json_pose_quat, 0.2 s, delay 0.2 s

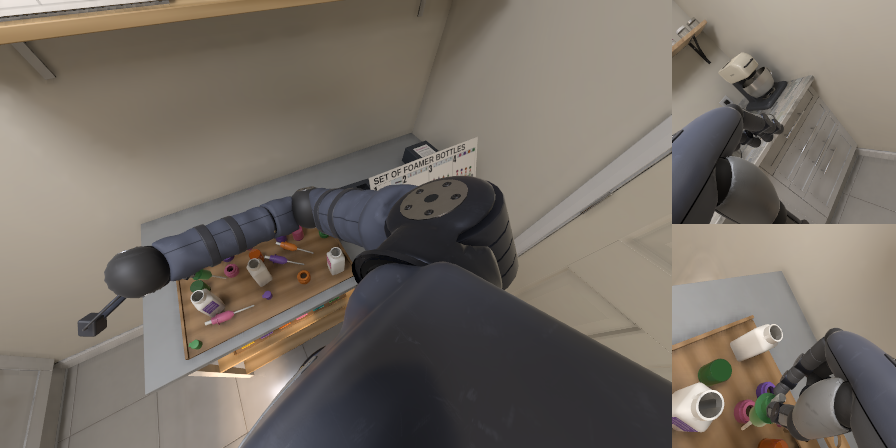R 504 -20 201, -1 -20 -98, 100 -1 0, 0, tips 15 37 125, 16 58 126, 6 44 69, -10 41 61, -21 40 55. L 429 420 385, 32 11 -94, -88 -32 -34, 96, tips 15 12 123, 21 -106 124, 4 -106 125, -13 -107 122, -28 -104 102. Base. Head -54 55. Camera 93 -58 703, 34 -46 -82, -81 -59 0
{"right": {"position": [0.504, -0.020, 0.201], "rotation": [0.069, 0.708, 0.699, -0.072], "gripper": 0.000, "thumb": [0.015, 0.037, 0.125], "index": [0.016, 0.058, 0.126], "middle": [0.006, 0.044, 0.069], "ring": [-0.010, 0.041, 0.061], "little": [-0.021, 0.040, 0.055]}, "left": {"position": [0.429, 0.420, 0.385], "rotation": [0.142, -0.806, 0.566, -0.101], "gripper": 0.096, "thumb": [0.015, 0.012, 0.123], "index": [0.021, -0.106, 0.124], "middle": [0.004, -0.106, 0.125], "ring": [-0.013, -0.107, 0.122], "little": [-0.028, -0.104, 0.102]}, "base": [0.000, 0.000, 0.000], "head": [-0.942, 0.961]}

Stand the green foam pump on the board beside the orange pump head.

{"right": {"position": [0.500, -0.083, 0.257], "rotation": [0.043, 0.795, 0.603, -0.046], "thumb": [0.016, 0.044, 0.123], "index": [0.017, 0.052, 0.124], "middle": [0.006, 0.043, 0.069], "ring": [-0.010, 0.040, 0.062], "little": [-0.021, 0.040, 0.056]}, "left": {"position": [0.429, 0.419, 0.385]}, "head": [-0.941, 0.961]}
